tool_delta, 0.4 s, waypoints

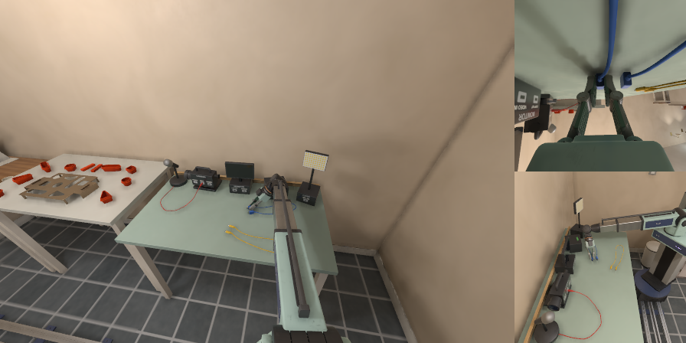R -33 799 786, -66 74 -14, 21 0 -98, 11. Base. Camera 819, 0 57 82, 100 0 0

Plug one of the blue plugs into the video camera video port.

R486496492500500500489 B500500500
